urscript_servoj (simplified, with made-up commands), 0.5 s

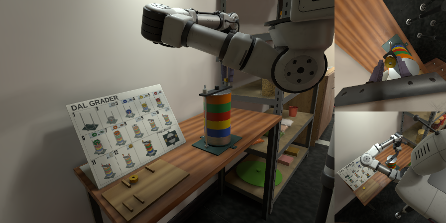R joints -24 111 75 125 -115 -90 -161, 503 -252 274, 1 0 -100, -84 55 -1, 36. Torso joints 626. Base. Camera 175 540 407, 63 -72 -30, -77 -63 -9
servoj([-0.4216, 1.9437, 1.3044, 2.1870, -2.0155, -1.5634, -2.8038])
rq_move(171)
set_torso([0.626])
set_base([0.000, 0.000, 0.0000])

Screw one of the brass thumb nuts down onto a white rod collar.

servoj([-0.4224, 1.9441, 1.3043, 2.1888, -2.0156, -1.5606, -2.8122])
rq_move(255)
set_base([0.000, 0.000, -0.0001])
